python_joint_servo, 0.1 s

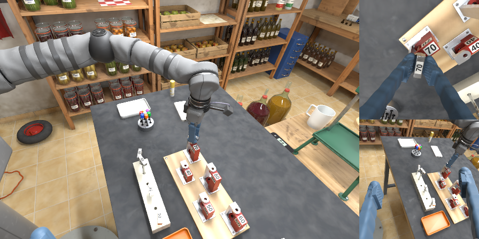R joints 33 50 34 144 -92 113 -55, 281 -210 1256, 33 85 -41, 89 -15 42, 124. L joints 96 19 -99 64 -114 104 -28, 654 119 981, 0 1 -100, -64 -77 0, 12. Camera 446 -298 1510, 24 68 -69, 96 -28 6
right.servo_j([0.581, 0.864, 0.591, 2.508, -1.606, 1.966, -0.962])
right.gripper.move(0.124)
left.servo_j([1.677, 0.325, -1.733, 1.115, -1.998, 1.817, -0.489])
left.gripper.move(0.012)

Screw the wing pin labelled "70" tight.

left.servo_j([1.698, 0.325, -1.774, 1.122, -1.951, 1.782, -1.189])
left.gripper.move(0.008)
